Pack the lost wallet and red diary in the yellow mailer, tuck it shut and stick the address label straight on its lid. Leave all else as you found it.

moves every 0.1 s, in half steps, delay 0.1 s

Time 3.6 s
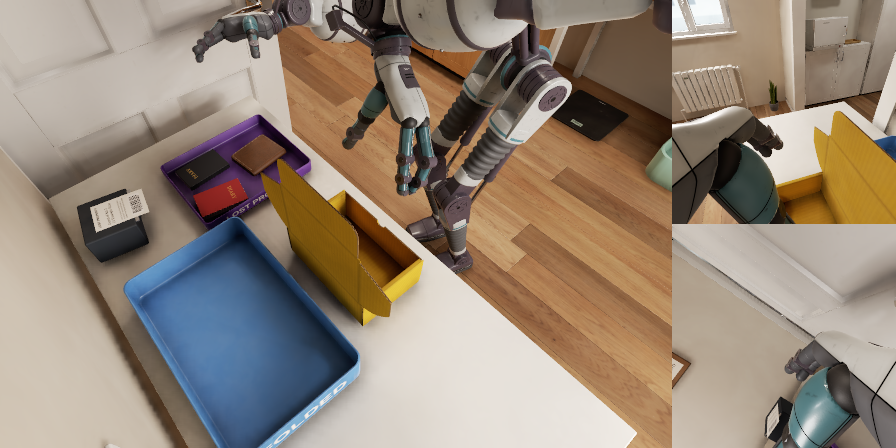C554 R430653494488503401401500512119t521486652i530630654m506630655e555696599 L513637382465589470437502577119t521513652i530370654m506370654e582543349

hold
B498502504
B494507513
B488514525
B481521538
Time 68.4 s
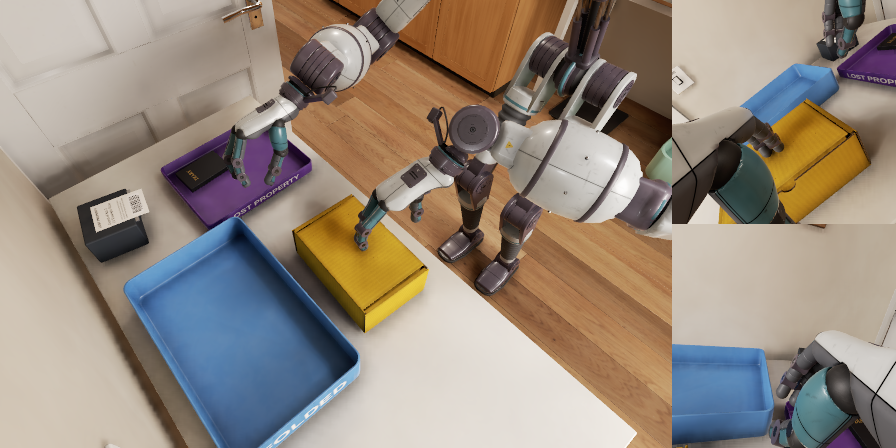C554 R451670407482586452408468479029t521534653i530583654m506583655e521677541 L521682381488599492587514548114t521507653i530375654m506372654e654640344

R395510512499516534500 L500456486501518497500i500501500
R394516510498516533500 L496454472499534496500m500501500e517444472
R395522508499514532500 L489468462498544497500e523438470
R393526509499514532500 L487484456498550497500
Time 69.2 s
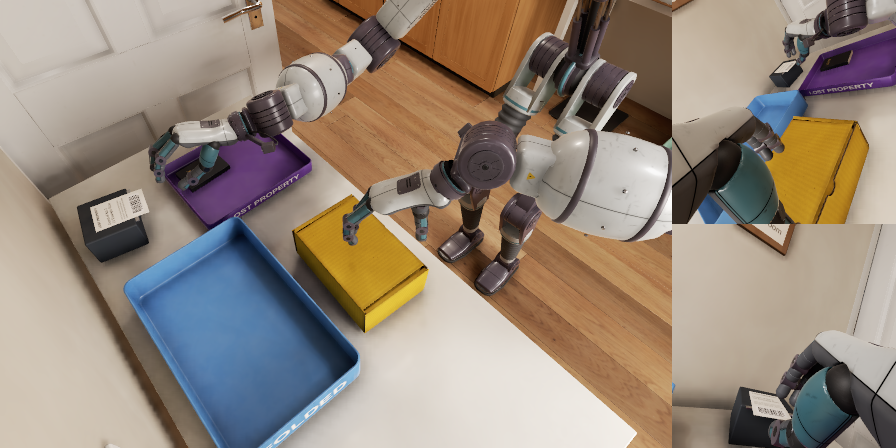C554 R404676412438567461428431496029t521534653i530583654m506583655e521677531 L518672369490599494599509494110t521507653i530377654m506377655e659622336

R441548491499508517500e511502440 L484488451498552497500
R458548484 L485488452498552497500
R465534480499502503500 L485490452498552497500
R468522481 L486490454498552497500
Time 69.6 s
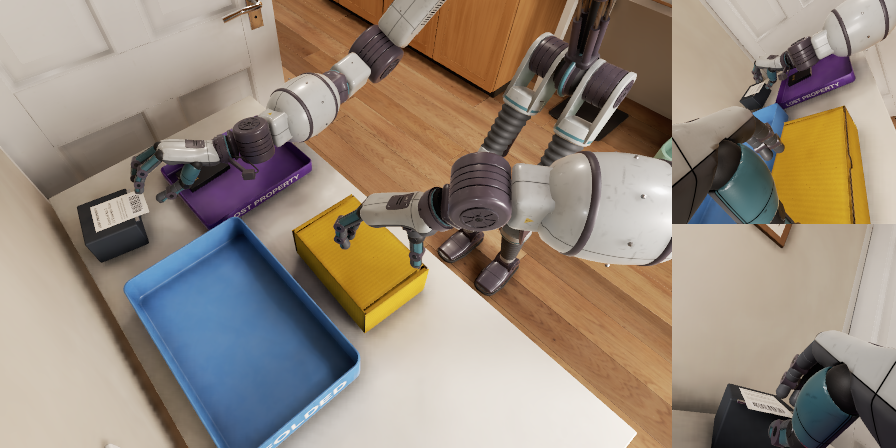C554 R391684411429561463435424500029t521534653i530583654m506583655e522677520 L515669359490599495590506457110t521507653i530377654m506377655e655615334

R470512484 L485490455498552497500
R477510487 L483488453495552496500
L483490456495552496500
R497502499 L486490461495546496500
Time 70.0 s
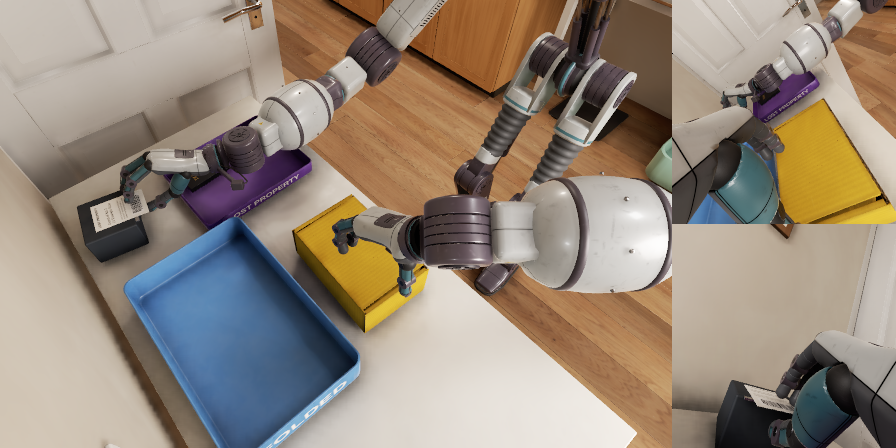C554 R386686407429561464435424500029t521534653i530583654m506583655e520674512 L511667348491599496563503423110t521507653i530377654m506377655e641615336

L491494472495534496500
R500500500 L493494483496522498500
R500500500 L496498491
L499500496499502498500
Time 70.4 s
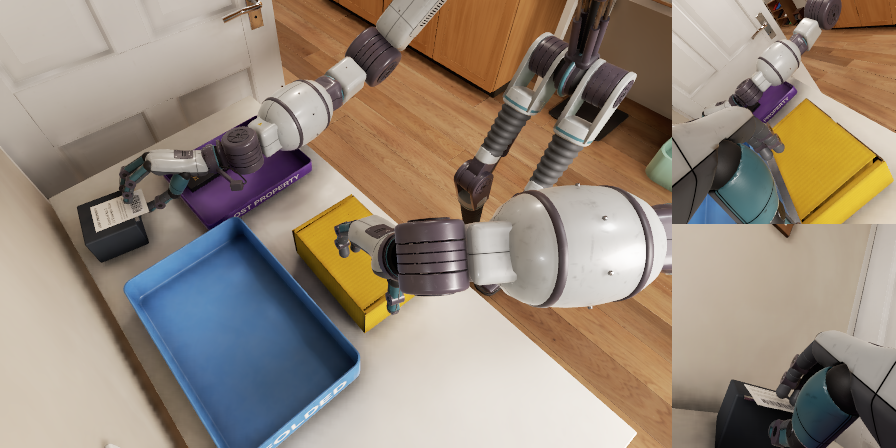C554 R386687407429561464435424500029t521534653i530583654m506583655e520674512 L509665344491600496548501413110t521507653i530377654m506377655e634614337

hold
hold
Rt500502500i500498500m500497500 Lt500498500i500503500m500502500
Rt500504500i500495500m500495500 Lt500495500i500507500m500506500
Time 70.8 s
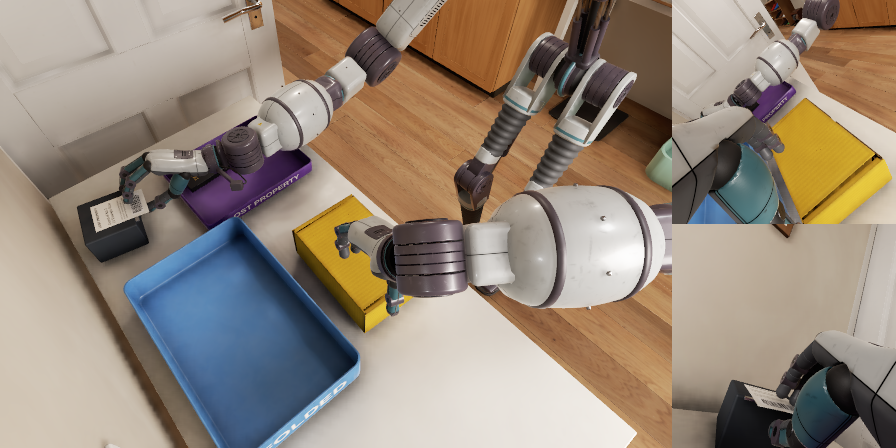C554 R386687407429561464435424500029t521534653i530583654m506583655e520674512 L509665344491600496548501412110t521507653i530377654m506377655e633614337

Rm500498500 L500502500t500491500i500509500m500509500
Rt500504500i500495500m500500499 Lt500490500i500510500m500511500
Rt500503500i500495500m500501499 Lt500489500i500510500m500511500
Rt500503500i500495500 Lt500490500i500511500m500511500
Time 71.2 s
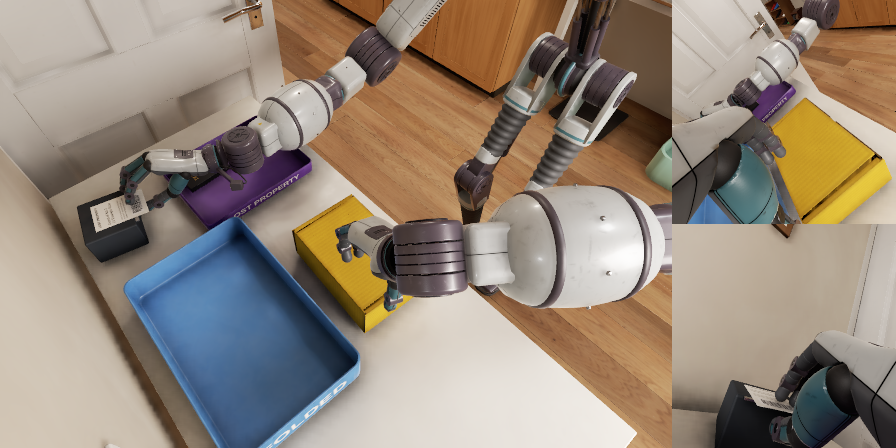C554 R386686407429561464435424500022t521538653i530577655m506582655e520674512 L510666344492600496548501413090t522497654i530388655m506387655e633614337

Rt500503500i500495500 Lt500490500i500511500m500511500
Rt500503500i500495500 Lt500490500i500511500m500511500
Rt500503500i500495500 Lt500491500i500511500m500511500
Rt500503500i500500499 Lt500491500i500511500m500511500
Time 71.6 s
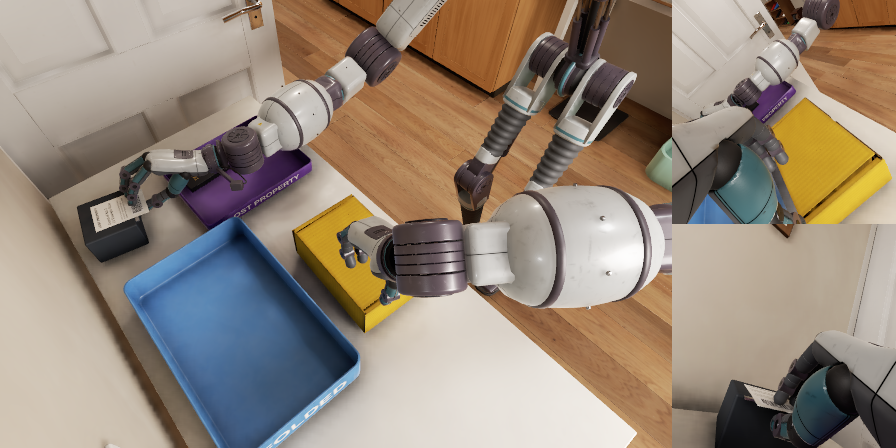C554 R386686407429561464435424500015t521542653i530572655m506583654e520674512 L509666344492600496548501413061t522484654i530403655m506402655e633614337

Rt500503500i500501499 Lt500491500i500512500m500511500
Rt500503500 Lt500491500i500510500m500511500
Rt500503500 Lt500490500i500505500m500505500
Rt500503500i500501500 Lt500500499i500501500m500501500
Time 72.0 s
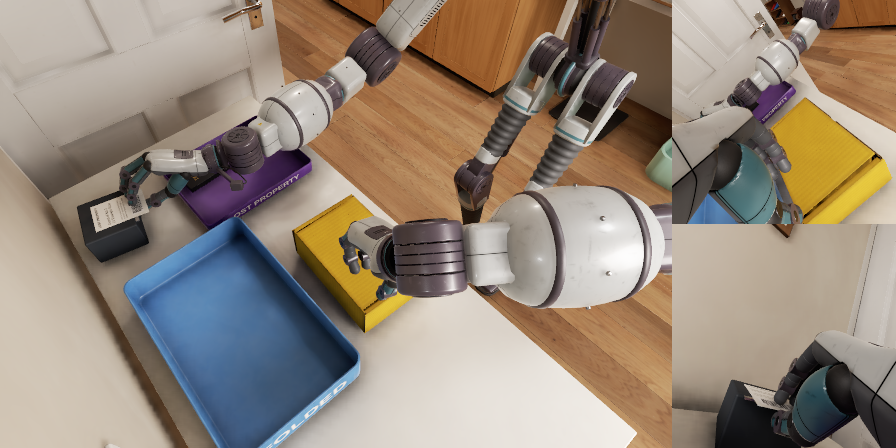C554 R386687407429561464435424500012t522545653i530573654m506583654e520674512 L509666344492600496548501413038t522473654i530416655m506415655e633614337

Rt500503500 Lt500496499i500504499m500502499
Rt500503500 Lt500499500i500501500m500502500
Rt500503500i500501500 Lt500496500
Rt500504500 Lt500496500
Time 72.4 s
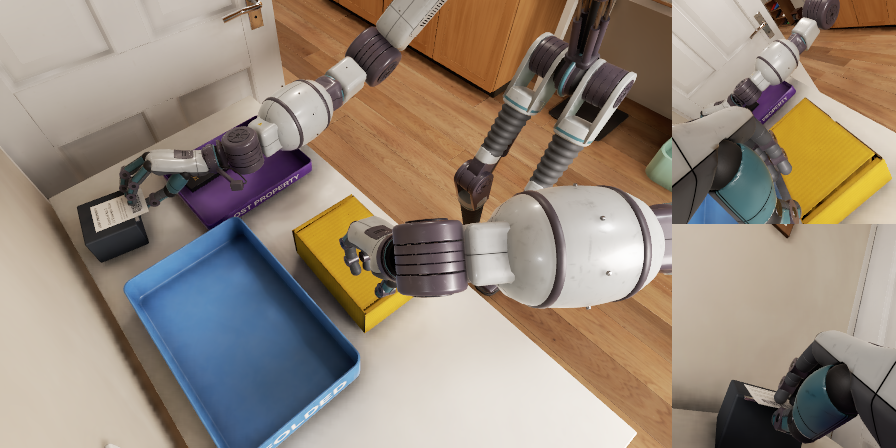C554 R386687407429561464435424500010t522548653i530574654m506583654e520674512 L510666344492600496548501413034t522470653i530417654m506416655e633614337

Rt500502500 Lt500496499i500503499m500502499
Rt500503498i500497499m500498499 Lt499500500i501500500m499500500
Rt501507497i500494498m500497499 Lt500501500i501500500
Rt501510496i500492498m500496499 Lt500496500i500502500m500501500
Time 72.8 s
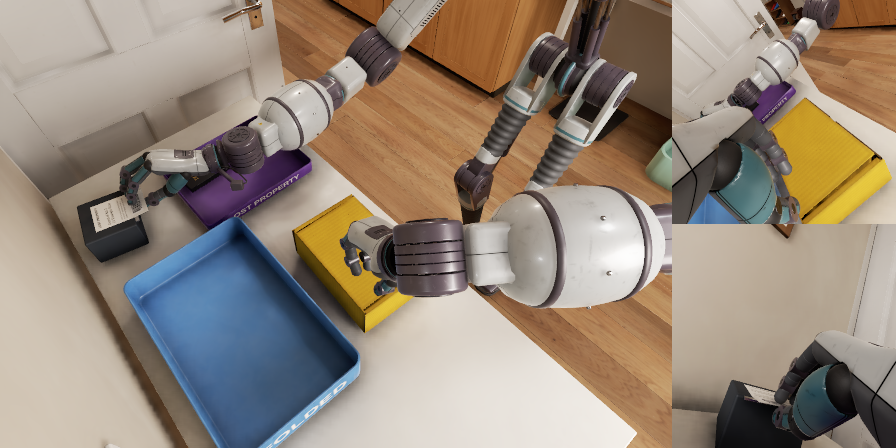C554 R386686407429560464435424500006t522551652i530573654m506582654e520674512 L510666344492600496548501413031t521468653i530418654m506417654e633614337

R500500500 Lt501491498i499505499m500503499
R500494500500500500500 L503500501t500500501i499498500m500499500
R500486500t500505498m500496499 L506500501500498500500t500503501i500497501m500499501
R504470502i499493498 L507500503500496500500m500498501
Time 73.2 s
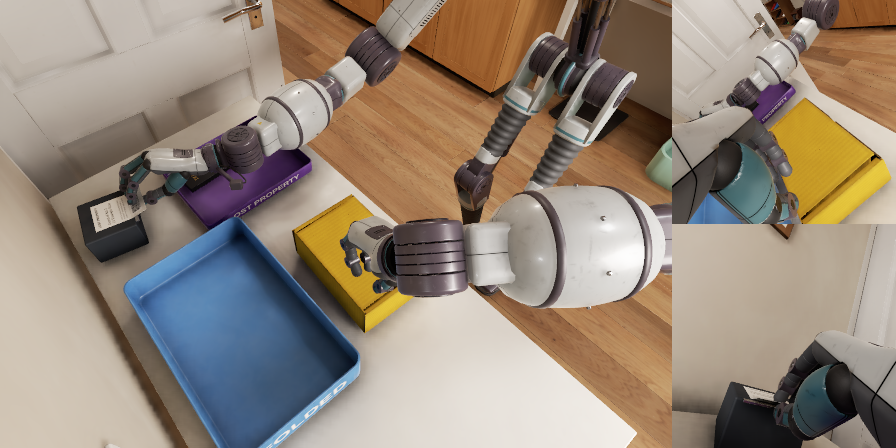C554 R385685407429560464435424500001t523555651i530572654m506581654e520674512 L510666344492600496549500413026t522464653i529419654m506418654e633614337

R512456507 L511500505500494500500e517494493
R519442511t500504499i500495498 L516498506500492500500
R524432511t500500501i500498499m500501500e491498533 L519498507500492500500
R525414509498498497500t500497501i500500499m500502501e483490535 L519498507500492500500
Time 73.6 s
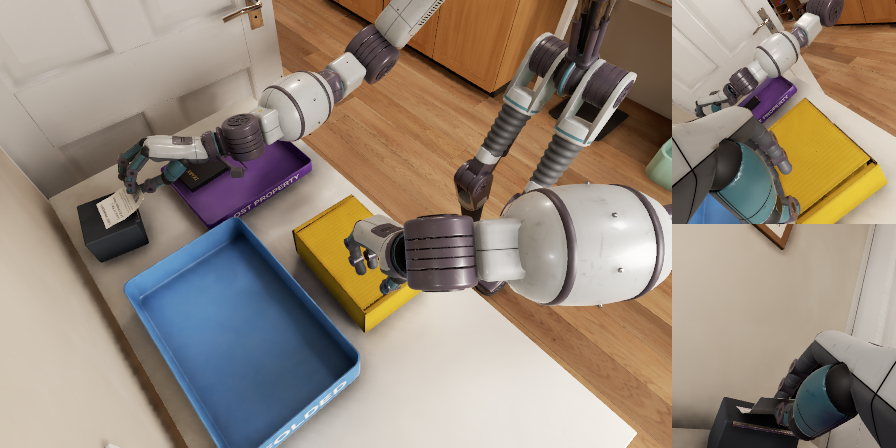C554 R389674409429560464435424500000t522555651i530570653m506578653e519674517 L513665345492600495553500416031t522468654i530417655m506417655e638613336

R535416510t500498501e487492535 L518500505500492500500
R564444510498498497500e509512539 L515504504500492500500
R593476513t501501500i500500501e530530542 L511502502501494502500
R607494513499500498500t501503499i500499501e543540543 L508500502502496499500
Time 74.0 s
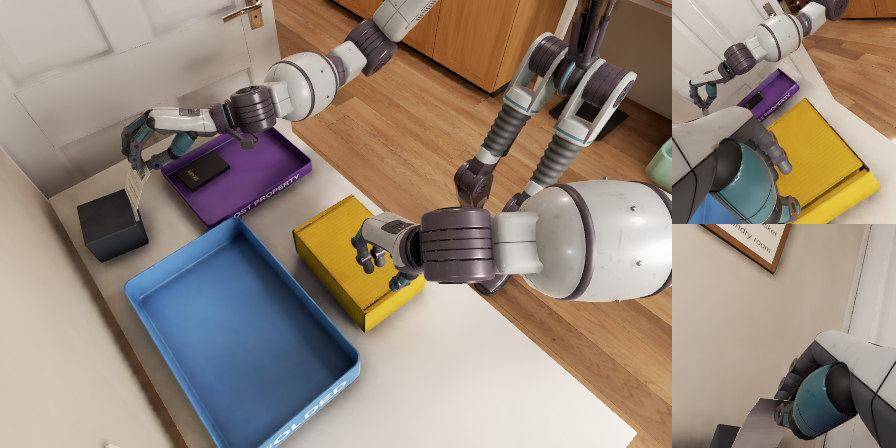C554 R402661411431562462433425500002t521553652i530570653m506580654e521676526 L516666346492600495558500418031t522468654i530417655m506417655e643613335

R607494513499500498500t501504498i500498500m500499499e545538539 L506496501
R605498514t501505498i500497499e548536536 L503498501500498500500
R605500517499500498500t501505498i500496498e551534533
R606500516t501506498i500495498m500499500e552532531
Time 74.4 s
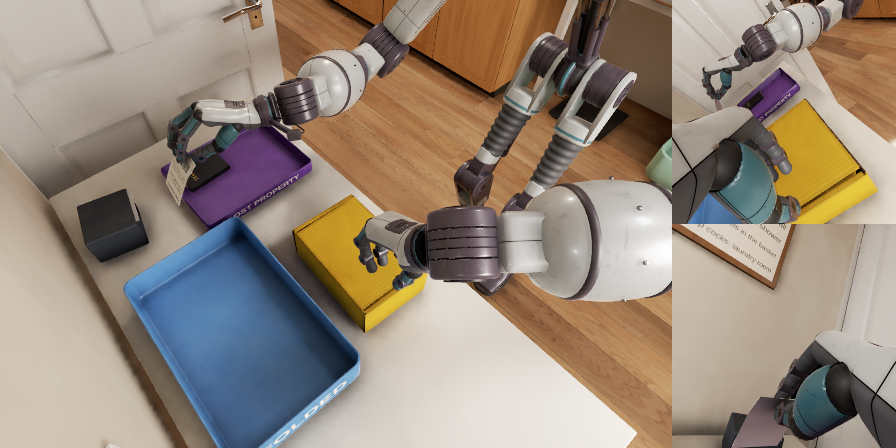C554 R423661414432562461433426501000t522554651i530570654m506579653e528682532 L517666346493600495559500419031t522468654i530417655m506417655e644613335

R607498513e552530528
R607500513499500498500e554530524
R607498513m500499500e556528523
R608500515499500498500e558528522
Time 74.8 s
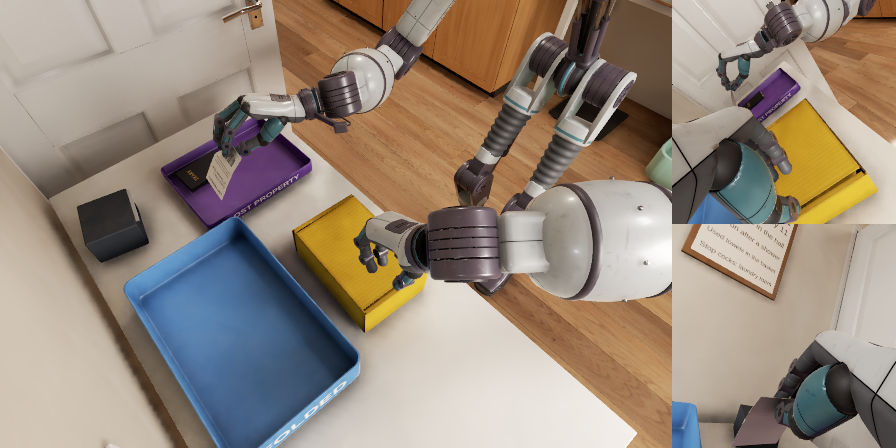C554 R448660417432562460432427501000t522555651i530570653m506578653e542690539 L517666346492600495559501419031t522468654i530417655m506417655e644613335

R605498514e558526519
R606500511499500498500e560526515
R605500500497500499500e563524504
R603502482496500501500e563524487
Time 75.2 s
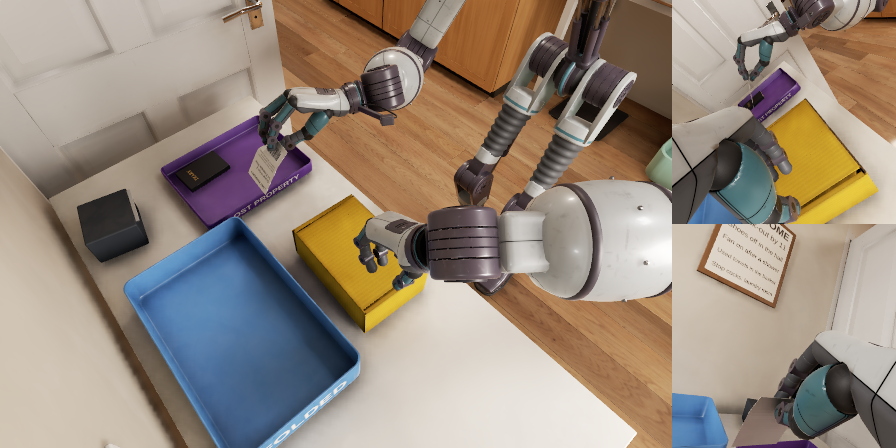C554 R468659419433562459431427502000t522555651i530570653m506578653e551694542 L517665346492600495559501419031t522468654i530417655m506417655e644613335

R598504459493500504500i500495498e561522469
R585506436492500506500e553520450
R574506420490498507500e517506446
R566508411490498507500e481494446
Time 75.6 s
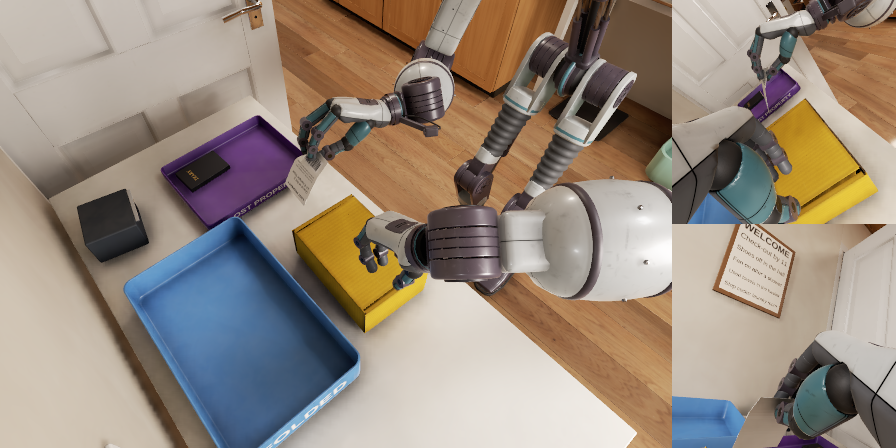C554 R488660409431558456433426506000t522555651i530570653m506578653e564699536 L517665346492600495559500419031t522468654i530417655m506417655e644613335

R560508410490498507500t500503499i499496499e452484446
R558510411490498507500e446480440 L498502501
R557512412488498508500t501504499i499495499e474486436
R556518415488498511500t501506498e512496435
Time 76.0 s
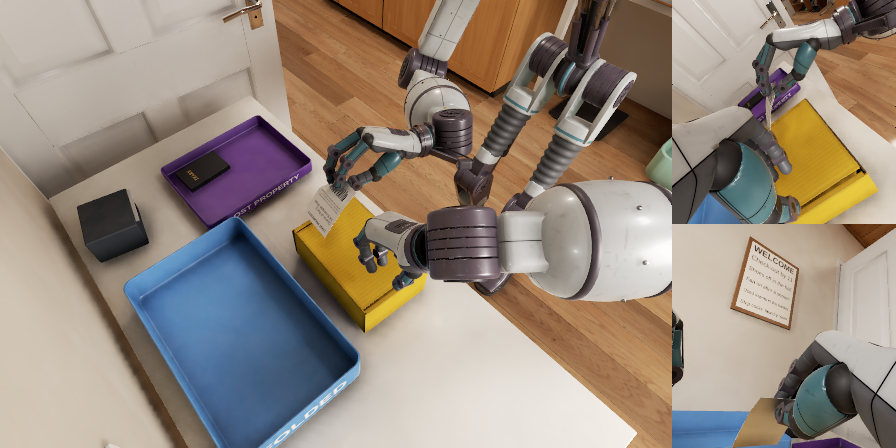C554 R502662387428549451439422512000t521555651i529570653m506578653e556696520 L517666346493600495559500419031t522468654i530417655m506417655e644613335

R553522424488498511500t501503499i500496499m500501500e526500442
R540518445491498508500t501500500i500498499e517500457
R523510466493498504500t501499501i500499500
R509506484
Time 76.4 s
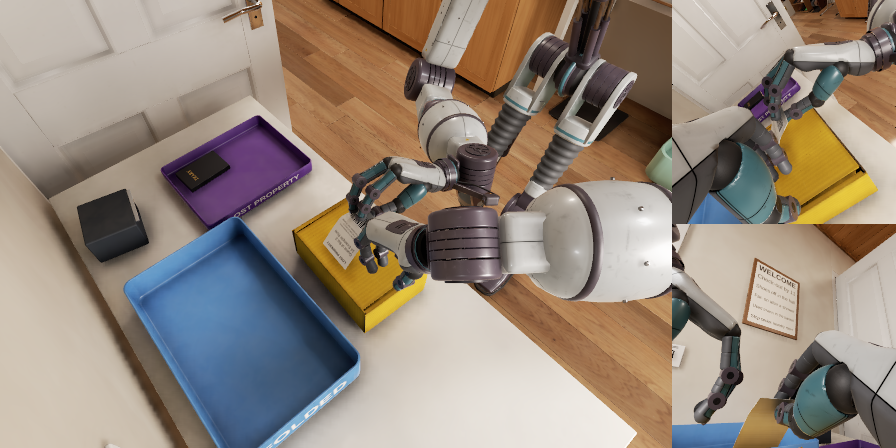C554 R510665375426541447444419517000t522554651i529570654m506578653e559696512 L517666346492600495559500419031t522468654i530417655m506417655e644613335

hold
Rt500502499
Ri500498499
R501502502503498501500
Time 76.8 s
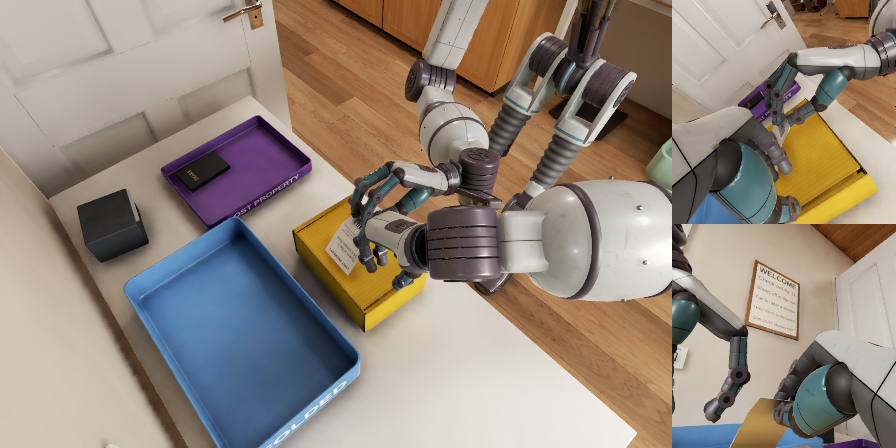C554 R510665374426540447444419517000t522554652i529570654m506579653e560696510 L517666346492600495559500419031t522468654i530417655m506417655e644613335

R501508504505496504500
R502516506508496504500 L496502505
R503524508506496506500 L487504516
R507530507 L475506531
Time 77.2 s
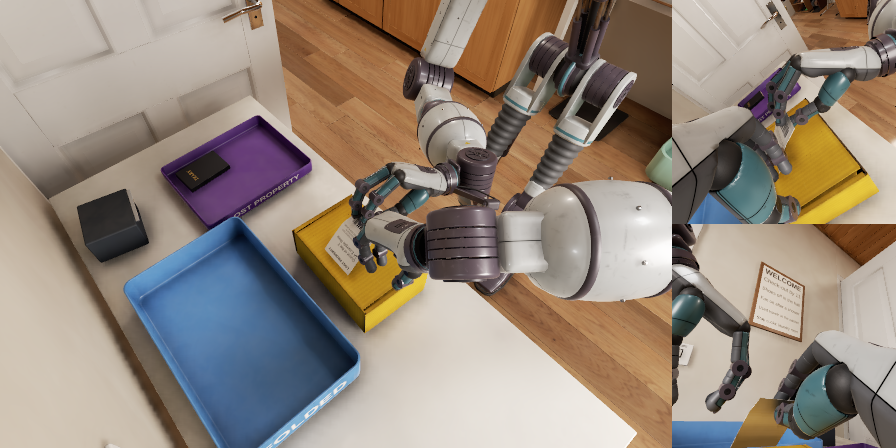C554 R511667375426541447445417512000t521554652i529570654m506579653e559696513 L516666346492600495559501419031t522468654i530417655m506417655e644613335

R507532507501498502500 L461510550
R509526506 L451514566e454508511
R507524507 L445516573e448508513
R507522507 L448520566e452510515
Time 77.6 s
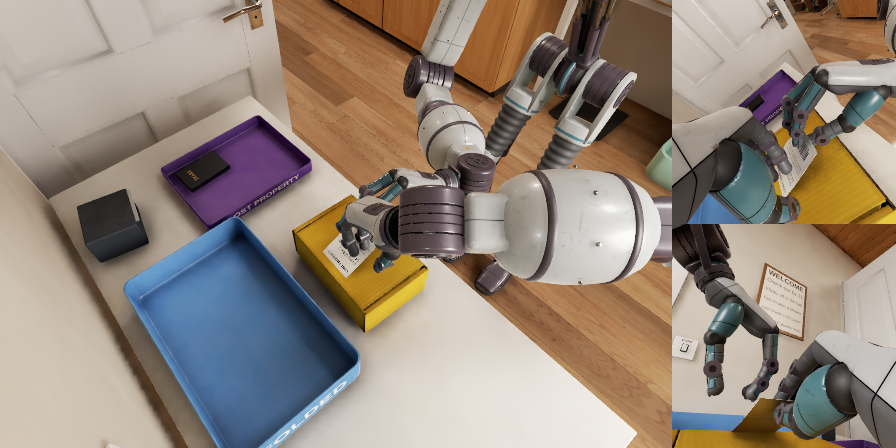C554 R513674376426540446446416511000t521554652i529570654m506579653e560697516 L506668360493600495559500419031t522468654i530417655m506417655e634615337

R506518506 L464536548
R507510503 L481544525
R506508501 L495546511
L499538503
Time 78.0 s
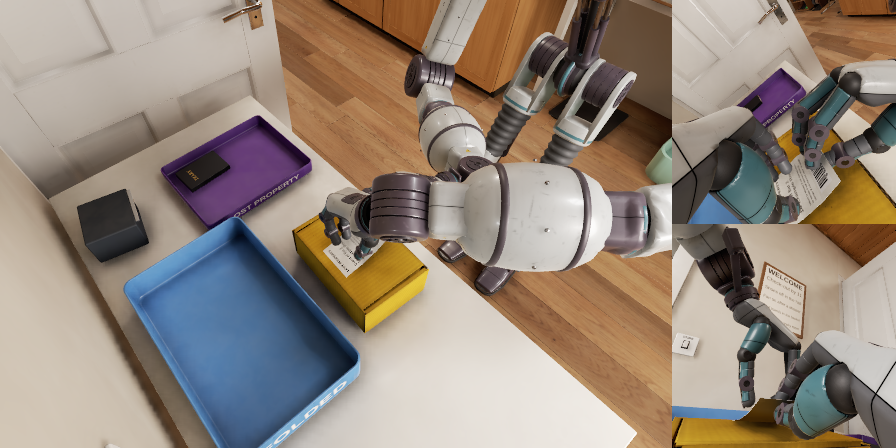C554 R514677377426540446446416511000t521554652i529570654m506579653e560697518 L501676367493600495559500419031t522468654i530417655m506417655e629618340

L500528500
L500518500
Rt502505499i500497499m500499500 L500514500i500499500
Rt502503499i500498499 Li500498500
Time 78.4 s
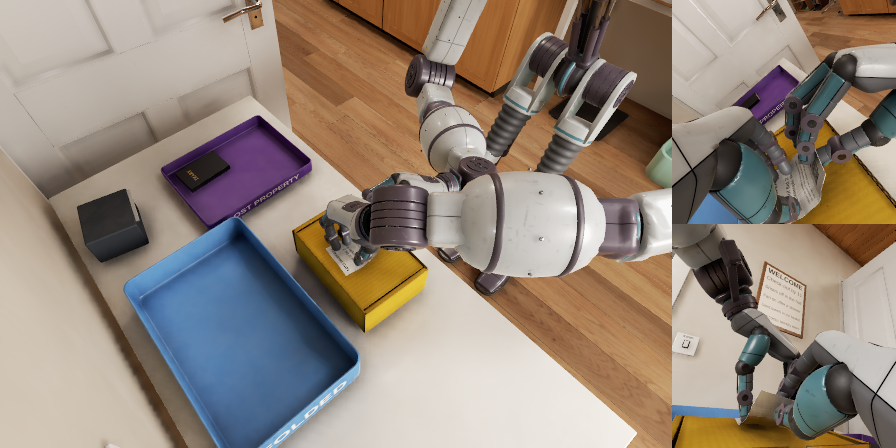C554 R514677377426540446446416511001t521552652i529570654m506579653e561697518 L501680367492600495559501420030t522468654i530419654m506417655e629621341

Ri500498500m500500501
Rt501503499 Li500497501
Rt501502500i500499500 Li500497501
Rt500501500i500500499m500500499 Li500497501
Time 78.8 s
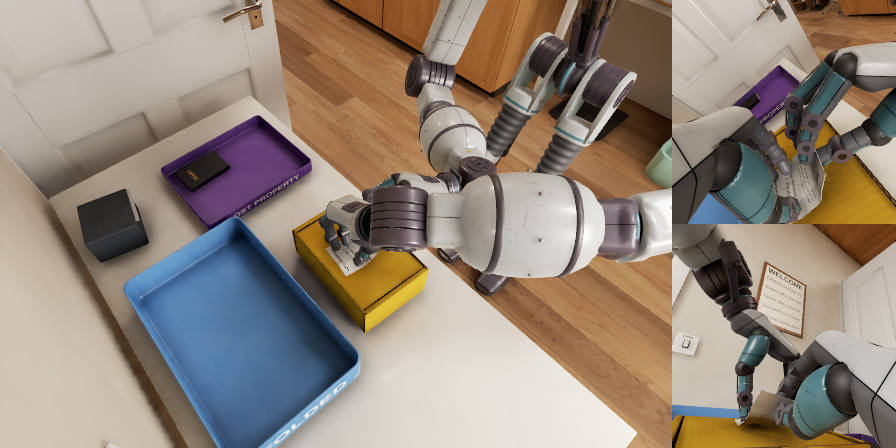C554 R514677377426540446446416511002t521552652i529570654m506579654e561697518 L501680367492600496559501420030t522468653i530418654m506417655e629622341

Rt500500499 Li500497501
Rt500499499i500501499m500501499 Li501496501
Rt501499500i500501500
Ri500502500m500502500
